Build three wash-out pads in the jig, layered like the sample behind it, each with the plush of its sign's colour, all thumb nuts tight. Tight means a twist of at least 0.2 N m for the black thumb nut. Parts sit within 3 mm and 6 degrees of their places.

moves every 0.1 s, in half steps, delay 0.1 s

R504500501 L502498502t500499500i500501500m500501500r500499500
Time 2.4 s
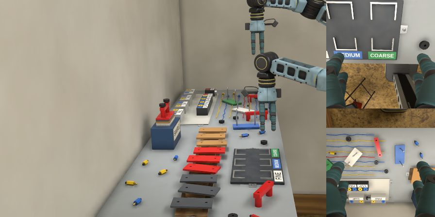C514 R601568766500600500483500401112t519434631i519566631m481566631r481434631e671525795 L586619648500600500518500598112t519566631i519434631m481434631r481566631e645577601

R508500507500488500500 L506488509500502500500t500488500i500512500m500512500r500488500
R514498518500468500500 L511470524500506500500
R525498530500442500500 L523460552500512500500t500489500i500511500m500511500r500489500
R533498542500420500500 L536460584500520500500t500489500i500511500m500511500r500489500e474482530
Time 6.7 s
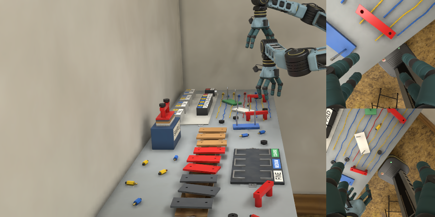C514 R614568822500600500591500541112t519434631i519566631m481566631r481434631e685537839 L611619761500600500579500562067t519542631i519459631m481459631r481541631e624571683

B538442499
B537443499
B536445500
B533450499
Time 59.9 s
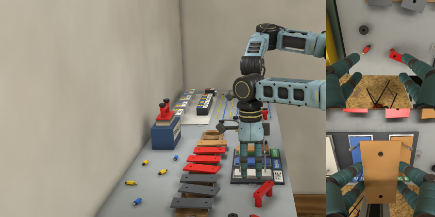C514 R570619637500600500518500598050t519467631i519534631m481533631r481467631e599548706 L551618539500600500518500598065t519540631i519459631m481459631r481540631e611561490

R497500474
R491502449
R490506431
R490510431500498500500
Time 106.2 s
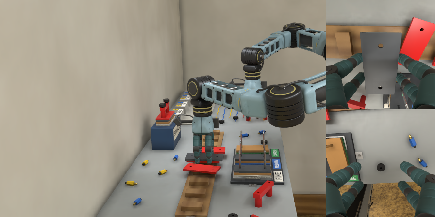C514 R579618683500600500523500597061t519462631i519539631m481538631r481461631e635551735 L525624589499600500518500598050t519533630i519467631m481467631r481533631e573573529

L628460508
L633478509
L626492506
L606498507
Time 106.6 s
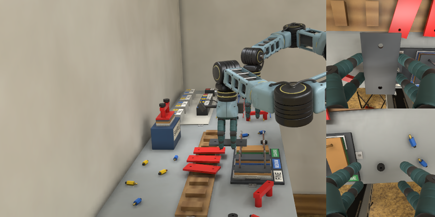C514 R579618683500600500523500597061t519462631i519539631m481538631r481461631e635551735 L545615591499600500518500598050t519533630i519467631m481467631r481533631e576571521

L575498505
L541498502
hold
hold
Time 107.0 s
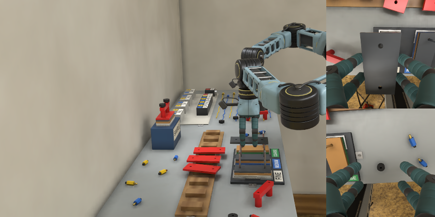C514 R580618683500600500523500597061t519462631i519539631m481538631r481461631e635551735 L560615591499600500518500598050t519533630i519467631m481467631r481533631e578572518

hold
hold
hold
L504498501
hold
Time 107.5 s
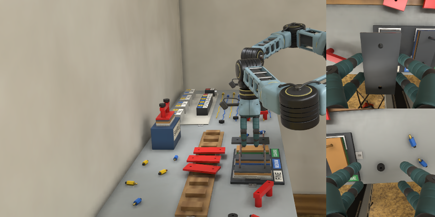C514 R579618683500600500523500597061t519462631i519539631m481538631r481461631e635551735 L560615591500600500518500598050t519533630i519467631m481467631r481533631e578572518

hold
hold
B500499500
B500492500
B500480501
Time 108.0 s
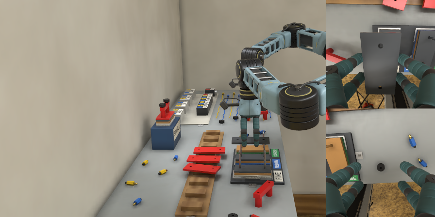C514 R579618683500600500523500597061t519462631i519539631m481538631r481461631e635551735 L560615592500600500518500598050t519533630i519467631m481467631r481533631e578572518

B499466501
B499454502
B499446502
B499442502
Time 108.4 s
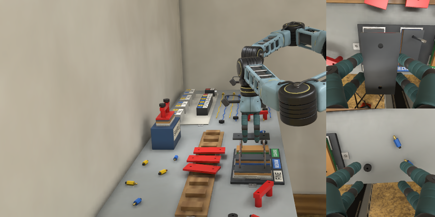C514 R582618697500600500523500597061t519462631i519539631m481538631r481461631e637551747 L563615606500600500518500598050t519533630i519467631m481467631r481533631e581572530

B499443501
B499448502
L501498496 B499457502
B499469501
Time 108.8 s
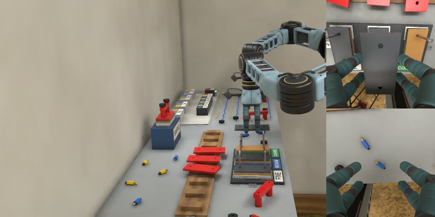C514 R587618720500600500522500598061t519462631i519539631m481538631r481461631e641551770 L568615628500600499517501599050t519533630i519467631m481467631r481533631e586572552

B500483500
hold
hold
hold
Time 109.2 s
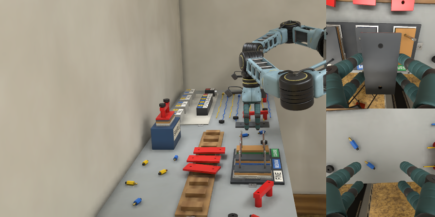C514 R588618726500600500522500598061t519462631i519539631m481538631r481461631e642550778 L569615634500600499517500599050t519533630i519467631m481467631r481533631e588572560

hold
hold
hold
hold
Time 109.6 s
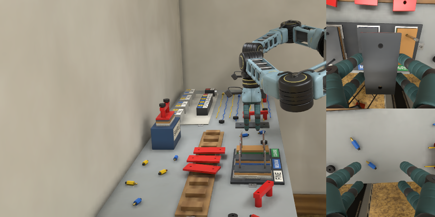C514 R588618725500600500522500598061t519462631i519539631m481538631r481461631e642551778 L569615634500600500517500599050t519533630i519467631m481467631r481533631e588572560

hold
L502500498
L504506507
L506514517
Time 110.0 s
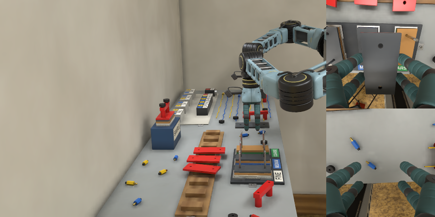C514 R588618725500600500522500598061t519462631i519539631m481538631r481461631e642551778 L569615634500600500517500599050t519533630i519467631m481467631r481533631e588572561

L507520523
L509520523
L507514515
hold
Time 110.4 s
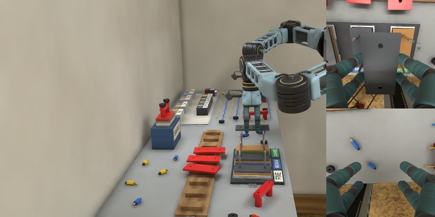C514 R588618725500600500522500598061t519462631i519539631m481538631r481461631e642551778 L570619637500600500517500599050t519533630i519467631m481467631r481533631e587574563

hold
hold
L507498525
L511500553
L514502575
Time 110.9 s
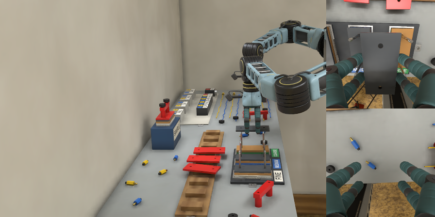C514 R588618725500600500522500598061t519462631i519539631m481538631r481461631e642551778 L570620639500600500517500599050t519533630i519467631m481467631r481533631e586575565

L514506575
L511510551502500502500
L507514525
L505516503
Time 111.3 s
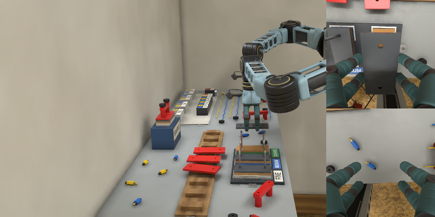C514 R588618726500600500522500598061t519462631i519539631m481538631r481461631e642551778 L572621651500600499517501599050t519533630i519467631m481467631r481533631e581577576

L504518497
L502518498
L502516500
L502510500
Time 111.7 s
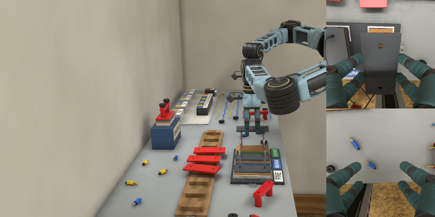C514 R588618725500600500522500598061t519462631i519539631m481538631r481461631e642551778 L573625652500600500517500599050t519533630i519467631m481467631r481533631e582578576

hold
hold
hold
hold
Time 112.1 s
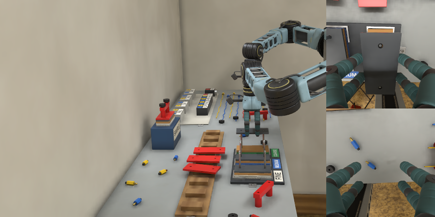C514 R588618725500600500522500598061t519462631i519539631m481538631r481461631e642551778 L573626652500600500517500599050t519533630i519467631m481467631r481533631e582579576

hold
L502502498
L502506498
L502510498
L502510500
L502508500
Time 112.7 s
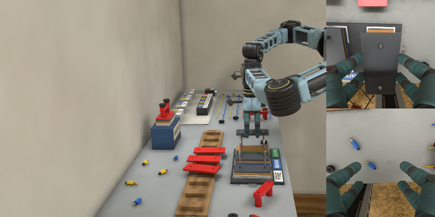C514 R588618725500600500522500598061t519462631i519539631m481538631r481461631e642551778 L572628652500600500517500599050t519533630i519467631m481467631r481533631e582579576

hold
L502498498500500500500
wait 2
L502498500
hold
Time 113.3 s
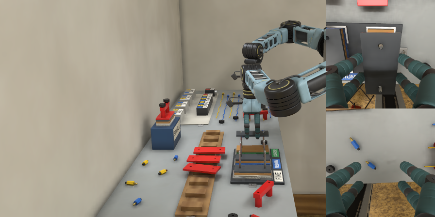C514 R588618725500600500522500598061t519462631i519539631m481538631r481461631e642551778 L572629652500600500517500599050t519533630i519467631m481467631r481533631e582580576

L502510500
L502528500
L502548498
L504558497
L504554497
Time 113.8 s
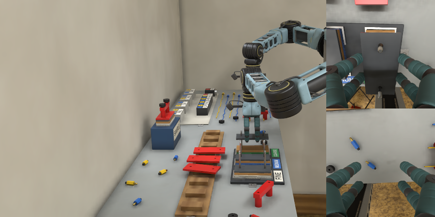C514 R588618725500600500522500598061t519462631i519539631m481538631r481461631e642551778 L572633652500600500517500599050t519533630i519467631m481467631r481533631e583581576

L504540497
L502524500
L502510500
hold
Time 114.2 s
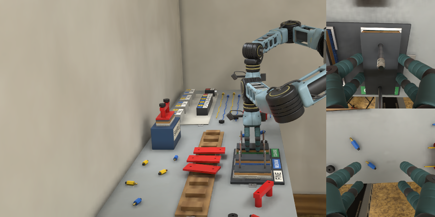C514 R588618725500600500522500598061t519462631i519539631m481538631r481461631e642551778 L573641652500600500517500599050t519533630i519467631m481467631r481533631e584585576

hold
L502502498t500491499i500516497m500516497r500485497
Lt500499500i500499500m500499500r500499500
Lt500502500i500498500m500498500r500502500
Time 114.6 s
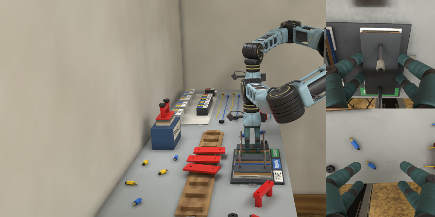C514 R588618725500600500522500598061t519462631i519539631m481538631r481461631e642551778 L572642652500600500517500599050t519533630i519466631m481466631r481533631e584585576

Lt500504500i500496500m500496500r500504500
Lt500504500i500496500m500496500r500504500
hold
Lt500502500i500498500m500498500r500503500
hold
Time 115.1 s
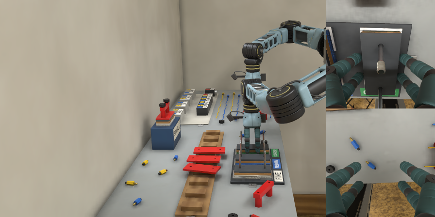C514 R588618725500600500522500598061t519462631i519539631m481538631r481461631e642551778 L572642652500600500517500599060t519537631i519462631m481462631r481537631e584585576

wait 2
L496486499
L488464501
L464448502
L431442504
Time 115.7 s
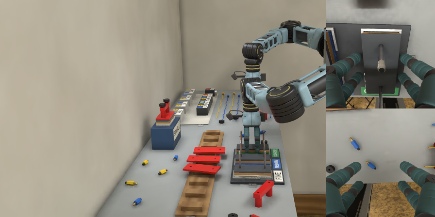C514 R588618725500600500522500598061t519462631i519539631m481538631r481461631e642551778 L572640652500600500517500599061t519538631i519461631m481461631r481539631e584584576

L403452504
L385466506500498500500
L378480505
L376490505
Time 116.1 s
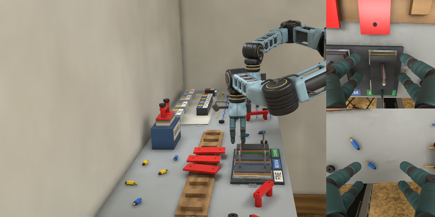C514 R588618725500600500522500598061t519462631i519539631m481538631r481461631e642551778 L557632653501600500517500599061t519538631i519461631m481461631r481539631e581579580

L389496505
L409498503
L439498501
L467498501
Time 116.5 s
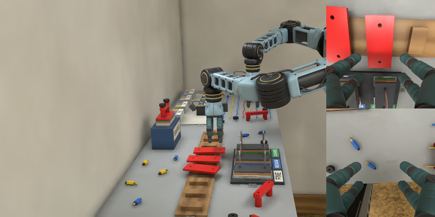C514 R588618725500600500522500598061t519462631i519539631m481538631r481461631e642551778 L537630654501600500516500599061t519538631i519461631m481461631r481539631e578576589

L489500498
hold
hold
hold
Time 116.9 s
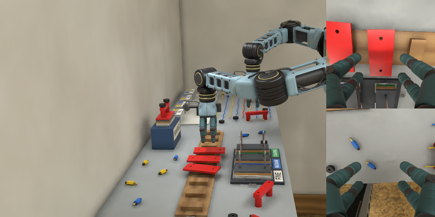C514 R588618725500600500522500598061t519462631i519539631m481538631r481461631e642551778 L533630654500600500516500599061t519538631i519461631m481461631r481539631e578575591

hold
L502518500
L502538500
L502556500
L502558500
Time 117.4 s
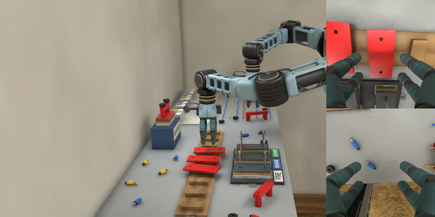C514 R588618725500600500522500598061t519462631i519539631m481538631r481461631e642551778 L533633654500600500516500599061t519538631i519461631m481461631r481539631e578576592

L502550498
L502538498
L502520498
hold
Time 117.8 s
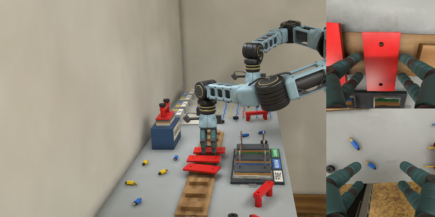C514 R588618725500600500522500598061t519462631i519539631m481538631r481461631e642551778 L533642654500600500516500599061t519538631i519461631m481461631r481539631e579580593

hold
L502500500
hold
Lt500495500i500505500m500505500r500495500
hold
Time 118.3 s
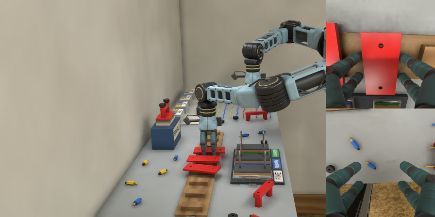C514 R588618725500600500522500598061t519462631i519539631m481538631r481461631e642551778 L533644654500600500516500599061t519538631i519461631m481461631r481539631e579580593

Lt500495500i500505500m500505500r500495500
Lt500495500i500505500m500505500r500495500
Lt500499500i500501500m500501500r500499500
Lt500495500i500509499m500509499r500492499
Lt500490498i500517497m500517497r500484497
Lt500486497i500522495m500522495r500479495
Lr500479496
Lt500487498r500480496
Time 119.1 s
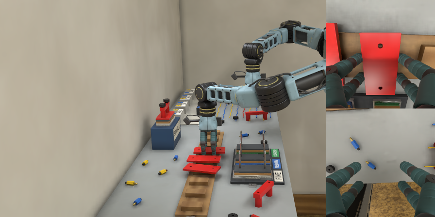C514 R588618725500600500522500598061t519462631i519539631m481538631r481461631e642551778 L533644654500600500516500599050t519533630i519466631m481466631r481533631e579580593

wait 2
L502494498
L504474497
L507448494
L522418489
L537402482
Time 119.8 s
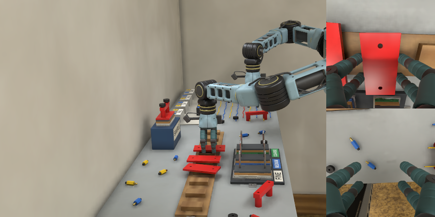C514 R588618725500600500522500598061t519462631i519539631m481538631r481461631e642551778 L533640654500600500516500599050t519533631i519466631m481466631r481533631e579579592

L561404471
L580418463
L597442455
L608460451500502498500
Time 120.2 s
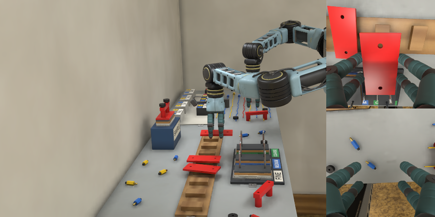C514 R588618725500600500522500598061t519462631i519539631m481538631r481461631e642551778 L542624650499600500516500599050t519533631i519466631m481466631r481533631e579574583

L614478448
L612490450
L597498455
L577500466
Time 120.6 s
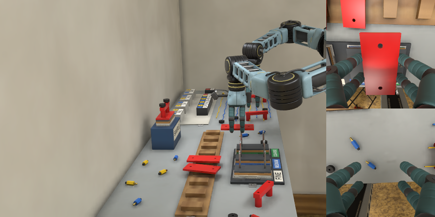C514 R588618725500600500522500598061t519462631i519539631m481538631r481461631e642551778 L560619642499600501517500599050t519533631i519466631m481466631r481533631e583574569

L547502480
hold
L507500496
hold
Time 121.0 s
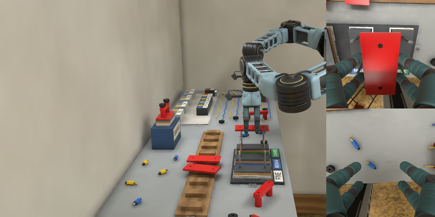C514 R588618725500600500522500598061t519462631i519539631m481538631r481461631e642551778 L570619638499600501517500599050t519533631i519466631m481466631r481533631e586574563

L504498499498502498500
hold
L502498500
L502500498500500500500
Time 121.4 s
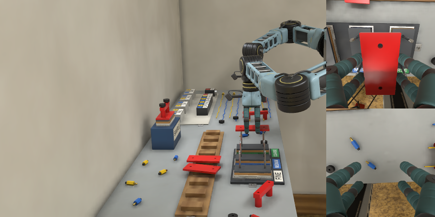C514 R588618725500600500522500598061t519462631i519539631m481538631r481461631e642551778 L570619638500600500518500598050t519533631i519466631m481466631r481533631e586574564

hold
hold
L502498500
hold
L499500486
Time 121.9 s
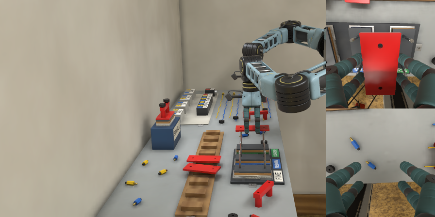C514 R588618725500600500522500598061t519462631i519539631m481538631r481461631e642551778 L570619637500600499518500598050t519533631i519466631m481466631r481533631e586574564

L494502460
L491506437
L488508425502502502500
L491514437
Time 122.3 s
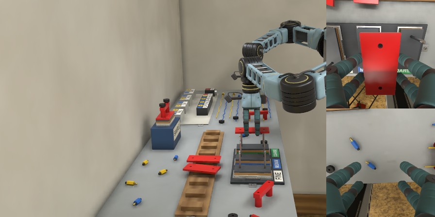C514 R588618725500600500522500598061t519462631i519539631m481538631r481461631e642551778 L569620631500600500518500598050t519533631i519466631m481466631r481533631e589573559

L496516462
L499518486
L502518498
L502518500
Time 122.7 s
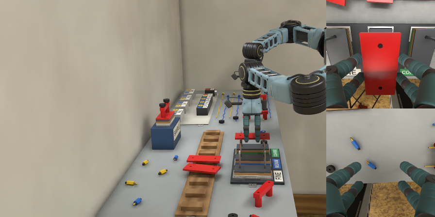C514 R588618725500600500522500598061t519462631i519539631m481538631r481461631e642551778 L567623624500600501519499598050t519533631i519466631m481466631r481533631e594573552

L502518500
L502516500
hold
hold
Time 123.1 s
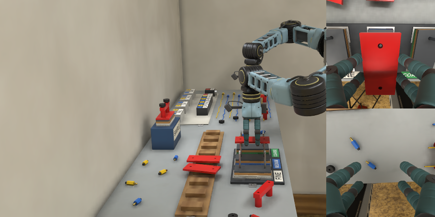C514 R588618725500600500522500598061t519462631i519539631m481538631r481461631e642551778 L567626624500600500519500598050t519533631i519466631m481466631r481533631e594574552

hold
hold
L502502500
L502508500498500500500
L502512500
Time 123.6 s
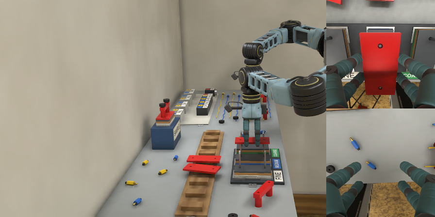C514 R588618725500600500522500598061t519462631i519539631m481538631r481461631e642551778 L567627624500600500519500598050t519533631i519466631m481466631r481533631e594574553

L502512500
L502508500
hold
hold
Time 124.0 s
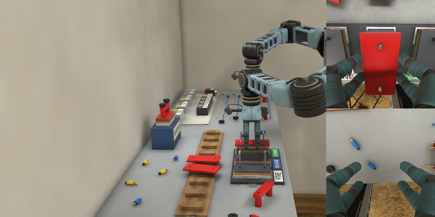C514 R588618725500600500522500598061t519462631i519539631m481538631r481461631e642551778 L567629624500600499519501598050t519533631i519466631m481466631r481533631e594575553

hold
L504518499
L504538499
L502552500
L502552498
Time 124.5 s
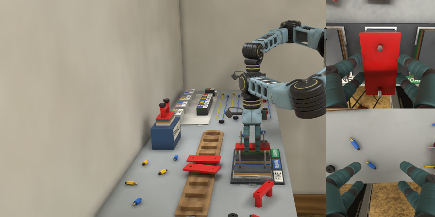C514 R588618725500600500522500598061t519462631i519539631m481538631r481461631e642551778 L568633624500600499519501598050t519533631i519466631m481466631r481533631e595576553

L502542498
L504530499
L502516500
hold
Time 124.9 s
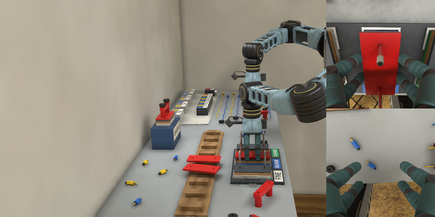C514 R588618725500600500522500598061t519462631i519539631m481538631r481461631e642551778 L568640624500600499519501598050t519533631i519466631m481466631r481533631e595579553

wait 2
Lt500494499i500510498m500510498r500490498
Lt500499500i500499500m500499500r500500501
Lt500502500i500498500m500498500r500502500
Lt500504500i500496500m500496500r500504500
Lt500504500r500504500
Li500497500m500497500
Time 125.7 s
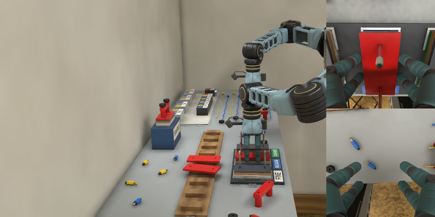C514 R588618725500600500522500598061t519462631i519539631m481538631r481461631e642551778 L568640624500600500519500598055t519535631i519464631m481464631r481535631e595579553

Lt500502500
Lt500502500i500499500
Lr500501500
hold
L502486500
L502460500
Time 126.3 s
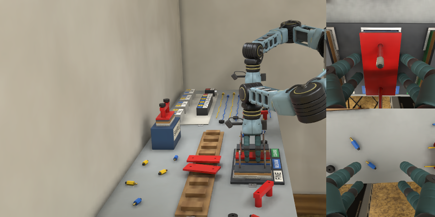C514 R588618725500600500522500598061t519462631i519539631m481538631r481461631e642551778 L568640624500600500519501598061t519539631i519461631m481461631r481538631e595579553

L493428497
L480404492500504500500
L454404485500508498500
L425422475500512498500
